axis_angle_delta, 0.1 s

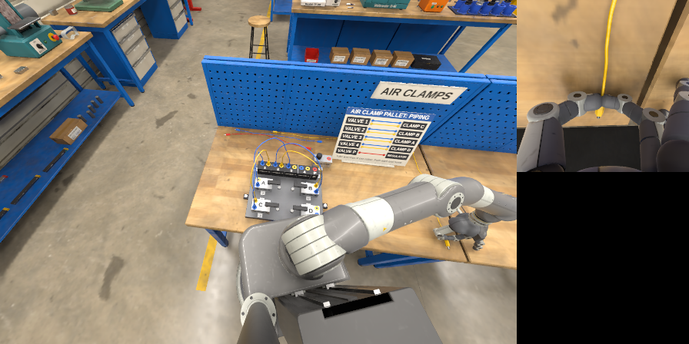R 12 -749 4, -21 0 -98, -32 -95 6, 0, tips 0 -12 157, 30 116 164, 0 5 160, -30 108 169. Base. Camera 7 144 889, 51 -10 -85, -19 -98 0

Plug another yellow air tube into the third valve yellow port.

position: 0.0 0.2 1.1; rotation: 1.00 -0.08 -0.03 0.7; gripper: 0.0; thumb: 0.0 2.3 -1.8; index: 0.0 -0.7 0.5; middle: 0.0 -3.7 -3.4; ring: 0.0 -0.8 0.5
base: 0.0 0.0 0.0
